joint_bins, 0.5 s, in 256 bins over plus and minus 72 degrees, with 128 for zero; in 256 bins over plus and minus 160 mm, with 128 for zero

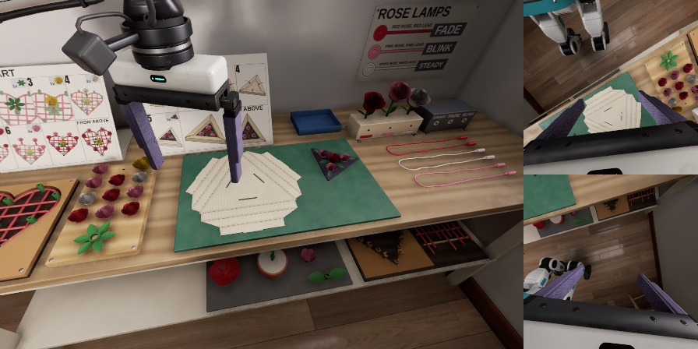R joints 0 118 14 97 120 -98 13, 361 -461 1072, 0 0 -100, 0 -100 0, 128. L joints 117 46 -95 110 -67 98 -115, 399 188 1019, 0 0 -100, 0 100 0, 128. Torso joints 302. Base. Head 13 44. Camera 150 19 1274, 70 16 -70, 23 -97 0

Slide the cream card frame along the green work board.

127 129 129 128 128 129 128 255 128 128 128 128 128 128 127 255 128 151 129 134 128 128
